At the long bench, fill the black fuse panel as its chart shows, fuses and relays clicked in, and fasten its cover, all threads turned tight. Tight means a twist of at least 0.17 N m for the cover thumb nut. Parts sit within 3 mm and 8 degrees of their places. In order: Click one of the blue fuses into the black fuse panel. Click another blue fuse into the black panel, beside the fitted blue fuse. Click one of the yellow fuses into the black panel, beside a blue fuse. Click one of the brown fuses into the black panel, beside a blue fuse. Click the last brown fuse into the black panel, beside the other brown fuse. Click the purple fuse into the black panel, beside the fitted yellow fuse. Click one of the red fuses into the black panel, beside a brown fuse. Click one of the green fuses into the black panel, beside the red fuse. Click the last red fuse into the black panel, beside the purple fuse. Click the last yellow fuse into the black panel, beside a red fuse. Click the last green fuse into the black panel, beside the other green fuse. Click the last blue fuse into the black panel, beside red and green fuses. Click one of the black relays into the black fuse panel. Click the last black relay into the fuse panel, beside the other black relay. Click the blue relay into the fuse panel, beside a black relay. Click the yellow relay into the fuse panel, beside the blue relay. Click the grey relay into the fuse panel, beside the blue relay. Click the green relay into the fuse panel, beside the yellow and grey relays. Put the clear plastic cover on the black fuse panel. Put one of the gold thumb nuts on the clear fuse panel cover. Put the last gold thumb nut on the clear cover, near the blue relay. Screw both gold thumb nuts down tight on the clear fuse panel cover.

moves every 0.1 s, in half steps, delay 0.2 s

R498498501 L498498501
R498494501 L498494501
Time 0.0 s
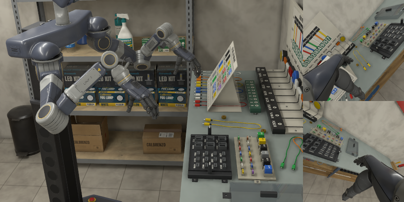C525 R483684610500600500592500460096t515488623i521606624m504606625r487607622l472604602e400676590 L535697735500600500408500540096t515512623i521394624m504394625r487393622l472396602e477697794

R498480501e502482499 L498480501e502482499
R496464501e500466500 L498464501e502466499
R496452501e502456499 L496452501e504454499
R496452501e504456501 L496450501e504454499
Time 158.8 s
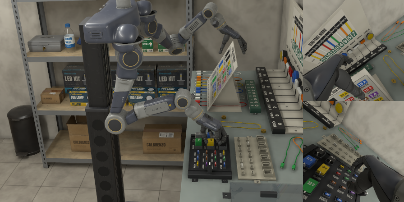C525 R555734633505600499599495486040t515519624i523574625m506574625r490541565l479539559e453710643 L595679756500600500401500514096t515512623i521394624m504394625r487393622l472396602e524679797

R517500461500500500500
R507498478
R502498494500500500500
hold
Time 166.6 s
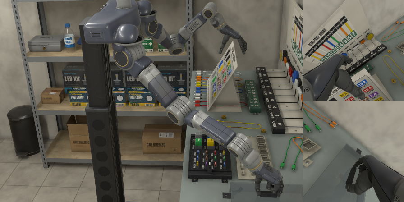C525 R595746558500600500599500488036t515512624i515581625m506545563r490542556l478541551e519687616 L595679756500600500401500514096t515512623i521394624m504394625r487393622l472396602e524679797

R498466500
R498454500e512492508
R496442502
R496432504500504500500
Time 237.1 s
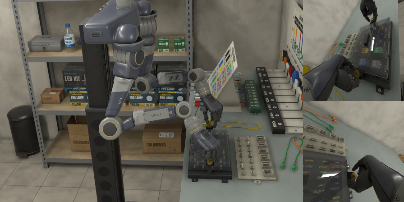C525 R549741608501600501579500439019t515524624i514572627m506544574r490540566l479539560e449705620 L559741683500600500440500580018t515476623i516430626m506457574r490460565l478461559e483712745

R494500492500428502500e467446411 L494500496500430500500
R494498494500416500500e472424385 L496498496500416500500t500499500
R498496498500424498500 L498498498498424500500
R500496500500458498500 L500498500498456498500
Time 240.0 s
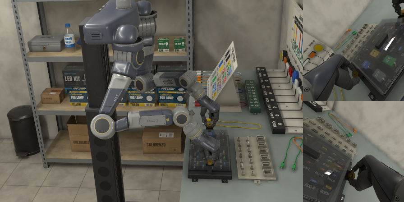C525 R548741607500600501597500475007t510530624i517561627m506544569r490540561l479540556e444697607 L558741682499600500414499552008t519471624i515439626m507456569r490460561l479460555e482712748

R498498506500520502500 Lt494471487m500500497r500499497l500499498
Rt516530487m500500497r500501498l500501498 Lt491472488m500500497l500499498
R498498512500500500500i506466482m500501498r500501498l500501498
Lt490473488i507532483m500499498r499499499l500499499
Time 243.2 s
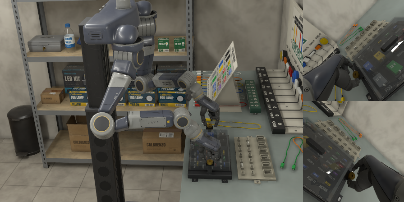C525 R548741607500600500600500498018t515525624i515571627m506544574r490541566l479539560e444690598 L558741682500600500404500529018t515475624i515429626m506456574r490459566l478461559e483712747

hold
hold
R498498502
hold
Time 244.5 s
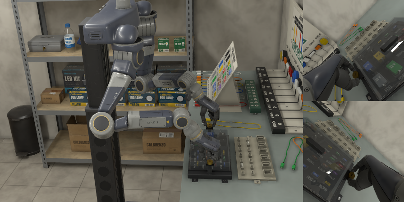C525 R548741606500600500600500498010t515528625i516562628m506544574r490541566l479539560e444690598 L558741682500600500404500530012t515474625i515438627m506456575r490459566l478461559e483712747

R494498504500522500500t504534486i504464481m500500497r500500497l501501497 L496498502498524500500t504465486i506533483m500500497l501499497
R494500502500556502500m500500497r500500497 L496498500500556500500i506533483m500500497r500500497
R496500500500578502500t507534486m500500497l500500498 L496498500500578500500m500500497r500500497l500500498
R496498498498586500500t511534486m500500497r500500497l500500498e534566607 L496498498500586500500t499467486i507534482m500500497l500500498
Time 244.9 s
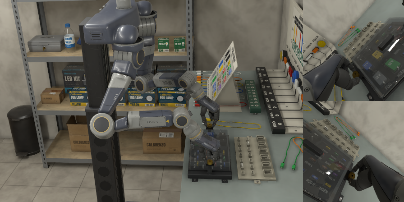C525 R548741607500600500599500487008t512529624i516560627m506544570r490541562l479539556e444692601 L558741682499600500409499541009t518471624i515440626m506456571r490459563l479460557e483712748

R494496496498566500500 L492498494498566500500t500469487m500500497r500500497l500500498
R492496494498532500500t519533486m500500497r500501497l500501498 L490496492498532500500
Lt498470487i507534482m500500497r500499497l500499498
R490498490498504502500t515535485i506468483m500500497r500501498l500501498
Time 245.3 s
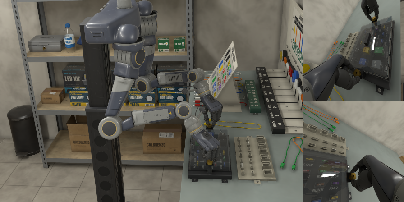C525 R549741607501600501580500440006t504530623i517558626m506544567r490540559l479539554e449705620 L559741683500600500440500580007t519469624i516440626m506456568r490460560l479460554e483712746

L488498492
R494498498500500500500t498519491i506471483m500501498r500501498l500501499 Lt497470487m500500497r499499498l500499498
Rt496512494l500501499
Rt495514493i506471484 L478496491500502502500t507486494i506527485m500499498
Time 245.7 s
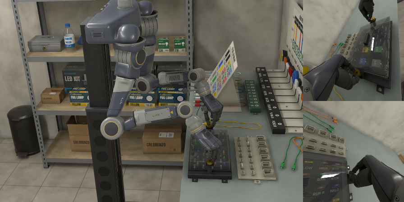C525 R550741608501600500579499439000t524548618i517551624m507544564r490541557l478541552e450706622 L560741683501600500441500580000t513463622i516445625m506456565r490459558l478459552e483712746

Rt495515492i506471484r500501499 L478496495t506492496r500499499
Rt495516492
R492498502500500500500i507469483
Li506526485r500499500
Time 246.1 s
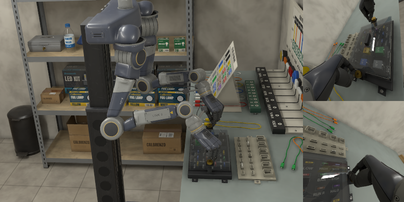C525 R550741608502600501580499440000t524547619i517550625m507545563r490542556l478542551e449706622 L560741682501600500441501580000t511450617i517447624m506455563r490458556l478458551e483712746

Rt495516491i506469483 Lt507493496
Rt495517490i506470482
Rt497515491i505472484r499500500
Rt496504496i502486493m500499503r500499502l500499501
Rt493486502i498510502m500499506r500498506l501498506
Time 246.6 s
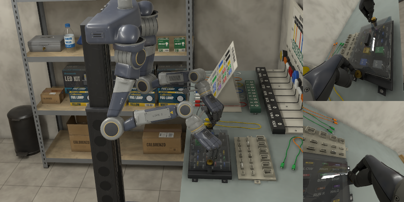C525 R551740608502600501580499440000t526547619i517549625m507545563r490543556l478542551e450706622 L560741683501600500441501580000t510450616i517447624m506455563r490457556l478458551e483712746

Rt492476503i496526504m500497509r500498509l501498505
Rt490478503m500499508l501499507 Lt507492497i506527484
Rt494486502i495516501m500500506
Rt496496501i498504499m500500502r500500502l500499502
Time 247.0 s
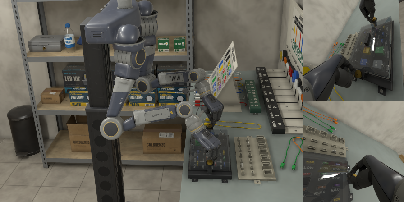C525 R550740608502600501580499440000t523537620i518556626m507543568r490541561l479540555e449706622 L560741683502600500440501580000t511450616i516446624m506455563r490457556l478458551e483712746

Rm500501501l500500501
Rt498501501
Rt499501501
hold
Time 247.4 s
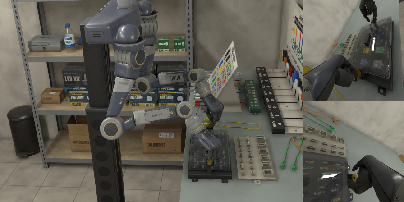C525 R550741608502600501580499440019t516523623i514571627m507543574r490540566l479539559e450706622 L560741683501600500440501580000t510450616i516446624m506455563r490457556l478458551e483712745

Rt500501501
R494498498
R488498494498502502500
R482500491498492504500
R486500494498460502500t499501500
R492498498500430500500e471452417
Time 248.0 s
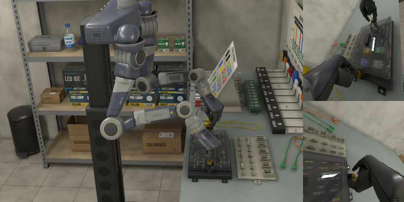C525 R550741607501600501579500439018t516524624i514571627m507544574r490540566l479539559e450706622 L560741683501600500440501580000t510450617i516446624m506455563r490457556l478458551e483712745

R494498500502416500500e478432389
R496496500502424498500
R496494500500456496500
hold
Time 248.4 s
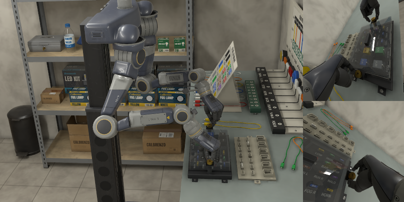C525 R548741607499600500598501479018t515525624i514571627m507544574r490540566l479539559e444696606 L560741683502600500440501580000t510450617i516446624m506455563r490457556l478458551e483712745

L478498497
hold
hold
hold
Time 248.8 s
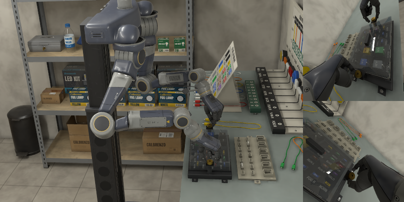C525 R548741607500600500600500498018t515525624i514571627m507544574r490540566l479539559e443691599 L560741683501600500440501580000t510450617i517447624m506455563r490457556l478458551e483712746

hold
R492496500
hold
R494498502
hold
Ri500495500
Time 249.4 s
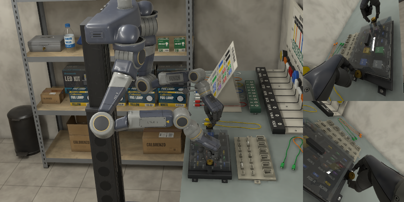C525 R548741606500600500600500498018t515525624i514571627m507544574r490540566l479539559e443691599 L560741683501600500440501580000t510449616i516446624m506455563r490457556l478458551e483712746

R494498500t500503500i500490500
Ri500489500
R492498498500500500500t500503500i500490499
R494498500t500500501i501491499
R494498500t501508498i502484496m500500499
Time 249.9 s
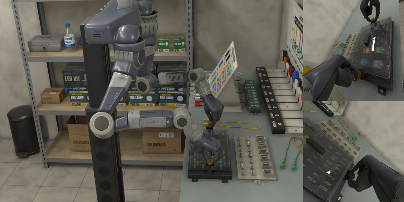C525 R548741607500600500600500498012t515527624i515563627m507544574r490540566l479539559e443691599 L560741683502600500440501580000t510449616i516446624m506455563r490457556l478458551e483712746

Rt502521493i505473489m500500497r500500497l500500498
Rt503532486i507463480l501500497
R492498500500502500500t504532487m500500497r500500497
R492498500500522500500i507464481m500500497r500500497l501501497
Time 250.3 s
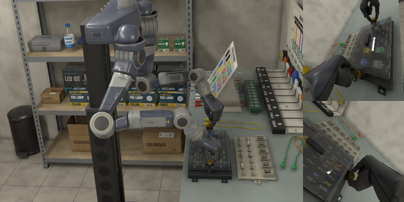C525 R548741606500600500600500498009t515528624i515560627m507544573r490540565l479539559e443691599 L560741683501600500440501580000t510449616i516446624m506455563r490457556l478458551e483712746

R492498502500548500500m500500497r500500497
R492498502500564500500i506463481m500500497l500500498
R492498500500570502500t508531487m500500497r500500497l500500498e527556583
R490496498498552502500e526536555
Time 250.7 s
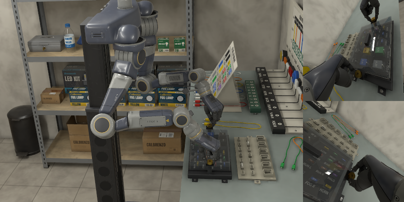C525 R548741607500600500598500482008t512529624i517559627m507544569r490540561l479540555e443696606 L560741683501600500440501580000t510449616i516446624m506455563r490457556l478458551e483712746

R490498496498524500500t515531487m500500497r500501497l500501498e515518526
hold
Ri506465481m500500497l500501498
hold
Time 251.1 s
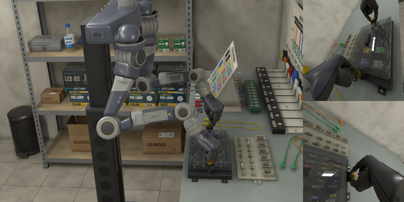C525 R549741607500600500586500450007t507529623i517559627m507544566r490540559l479540553e446703618 L560741683501600500441501580000t510449617i516446624m506455563r490457556l478458551e483712746

R488496494498516502500t507530487m500501498r500501499l500501499
R488496492498538502500
R486496492500536500500
R482498489498518502500t500523490r499501499
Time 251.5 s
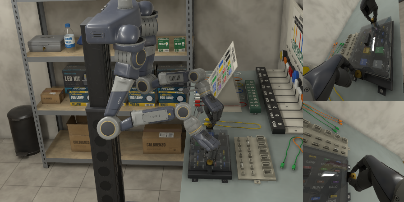C525 R549741607500600500584500446006t515530623i517558627m507544563r490541557l478541551e447704619 L560741683501600500441501580000t510449616i516446624m506455563r490457556l478458551e483713746

Rt497510495i506472483 Lt507489495i506531484
hold
R490498500500500498500r500501500 L490496498500500498500
Li507531482
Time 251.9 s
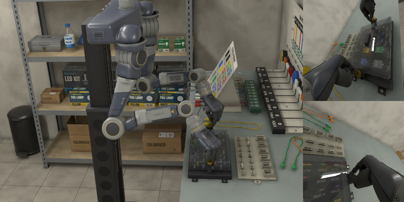C525 R550741608501600501575500434000t522547618i517551624m507545562r490542556l478542551e450707624 L560741683501600500441501581000t510450617i517447624m506455563r490457556l478458551e483713746

R488496498500500500500t497514494i506469484 Lt508486494i506532482
hold
Ri506468483
R494498502500500498500t497517492i507466480 L494498502500500500500t509484493i507532482
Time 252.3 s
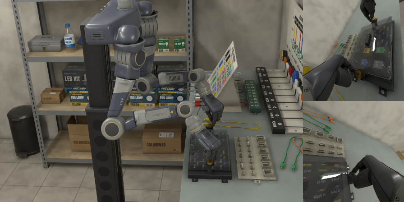C525 R550741608503600501576499435000t522547618i517551624m507545562r490543556l478542551e450707625 L561741682503600500440502580000t509450617i517449625m506455563r490457556l478458551e483713746

hold
R494500502500500500500t497517490i507467480 Lt509485491
Ri507468481 Lt509484491
Rt497516490 Li508530482
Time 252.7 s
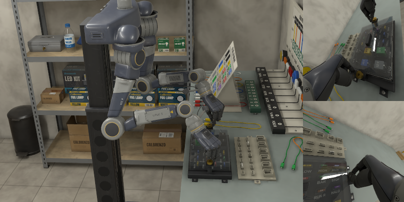C525 R550740608504600501576498435000t523545620i517550625m507545562r490543556l478542551e451707625 L561741682503600499441503580000t509450618i517451625m506455563r490457556l478458551e483712745

Ri506470481 Lt508485491i508529483
Rt497515490i506471482
Rt498515490 Lt508487491i509527484
Rt497509493i503479488m500500502r500499501l500500501 Lt506494495i507520490m500501501r500501501l500501501
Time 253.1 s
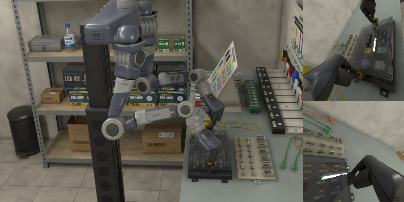C525 R551741608503600501576499435000t524545619i517549625m507545562r490543556l478542551e451707625 L561741682503600499441503580000t508449617i517453624m506455563r490457556l478458551e483712745

Rt495492500i499502500m500499506r500498504 Lt504512502i503498501m500499504r500501502
Rt493477503i496525504m500499507r500498508l501497505 Lt501528505i501474505m500503508r500503506l501503506
Rt494475503i495531504m500500506r500499505l501498504 Lt501530505i502475504m500502508r500502506l501502505
Rt496478504i497528502m499500506 Lt503524504i499472501m500501508
Rt498490502i499512500m500499504r500500502l500500502 Li499488498l500500502
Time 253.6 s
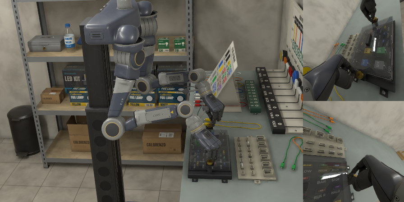C525 R550741608503600501576499435000t521537618i516553625m507544567r490541560l478541553e451707625 L561741682503600499441502580000t510458618i518447626m506455567r490458558l478460553e483712745

Rt498497502i500502499m500499504 Lt504503502i498496499r500500502l500500502
Rt499501501i500499500r500500502l500500502 Li498502499r500500502
Rt499502501r500500502 Lr500500502l500500502
Rl500500502 Lt501499501i499502499r500500502
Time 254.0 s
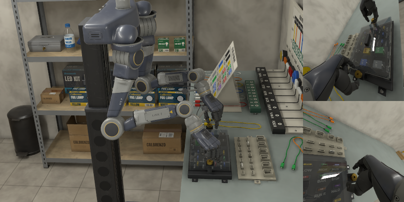C525 R550741608503600501576499435030t517516622i514579628m507543573r490541564l478539557e451708625 L560741682503600500441502580027t512482622i518423627m506456574r490460563l478461557e483712745

R496496502r500499501
Rt500501501 Ll501500501
Rl501500501 Lt501499501i499501499
Rt500501501
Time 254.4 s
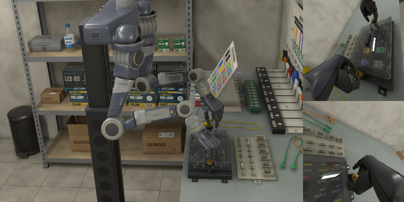C525 R550741608503600501576499435028t516518623i514578628m507543575r490541566l478539558e451708625 L560741683503600500440502580025t514481623i516426626m506456575r490460565l478461559e483712745

hold
hold
Rt499501500
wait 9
R492496496498502502500 L492496500500500502500
R482490491498504506500 L482490499500502504500
R482476491 L482476497500502504500
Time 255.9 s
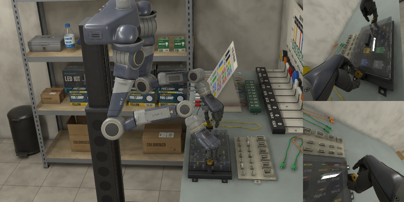C525 R550740608503600501576499435026t515520624i514578628m507543575r490540566l479539559e451708625 L560741682503600500440502580024t515480625i515427625m506456575r490460566l479461560e483712745

R490462496 L490462498
R496448496 L494446506500498502500
R494434492498502500500e535516531 L492436514500494500500
R477436477498504500500e525510523 L485436533500490500500
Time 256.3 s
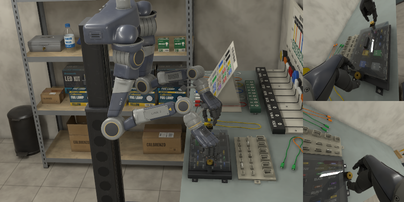C525 R547736606500600501574500433026t515520624i514578628m507543575r490540566l479539559e452708626 L557736682500600500441501581024t515480625i515427625m506456575r490460566l479461560e484712744

R460446457500504500500e506502510 L474446555500488500500
R448460442500504500500e490496494 L467460573502488500500
R444472436500504500500e477492485 L463472579502488500500
R446480436500504500500 L465480577500486502500
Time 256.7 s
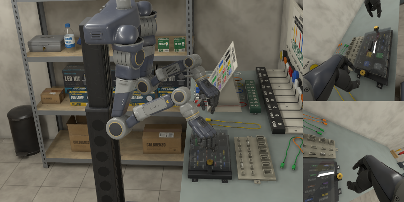C525 R543723601500600500573500432026t515520624i514578628m507543575r490540566l479539559e456710631 L555723688500600499436501577024t515480625i515427625m506456575r490460566l479461560e484713744

R450482440500504500500 L467484573500486502500
R458484449 L472488561500488500500
R467488461500504500500 L478490549500488500500
R475492473 L483492535500486500500
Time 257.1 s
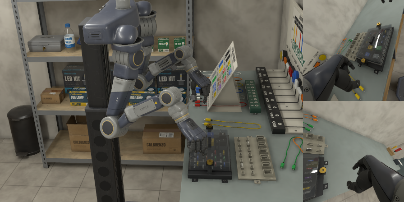C525 R532718587500600500571500430026t515520624i514578628m507543575r490540566l479539559e451708628 L547718705500600500428500570024t515480625i515427625m506456575r490460566l479461560e477712757

R483494483500504500500 L489494520500486500500
R492496492 L494496510
R498498498498502502500 L498498506500496500500
hold
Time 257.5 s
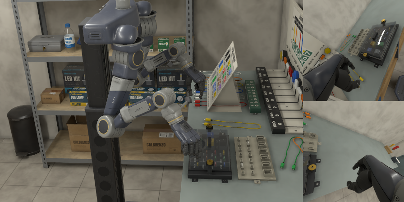C525 R527716580500600501570500428026t515520624i514578628m507543575r490540566l479539559e448707626 L544716712501600500423501563024t515480625i515427625m506456575r490460566l479461560e472710766

R498500502500500500500
L498500500
hold
hold
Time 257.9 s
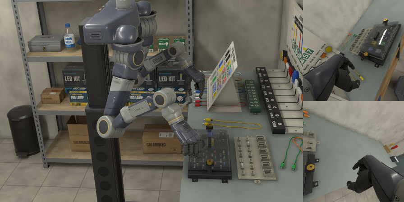C525 R526716579500600500569500427026t515520624i514578628m507543575r490540566l479539559e449707625 L544716713501600499421501561024t515480625i515427625m506456575r490460566l479461560e472709766

hold
R500498502
R502500502
hold
hold
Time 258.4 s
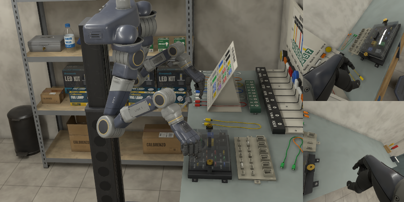C525 R526716580500600500569500427026t515520624i514578628m507543575r490540566l479539559e449707625 L544716713500600500421501561024t515480625i515427625m506456575r490460566l479461560e472709766

hold
hold
hold
L498500502
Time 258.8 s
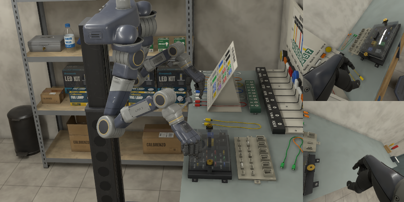C525 R527716580500600500569500427026t515520624i514578628m507543575r490540566l479539559e449707625 L544716713500600500421501561024t515480625i515427625m506456575r490460566l479461560e472709766

hold
hold
hold
hold
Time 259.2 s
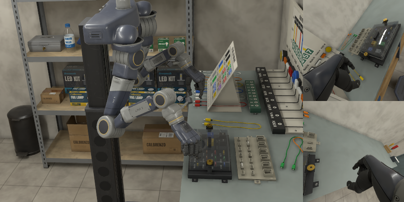C525 R527716580500600500569500427026t515520624i514578628m507543575r490540566l479539559e449707625 L544716713500600500421501561024t515480625i515427625m506456575r490460566l479461560e472709766

hold
hold
hold
hold
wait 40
done
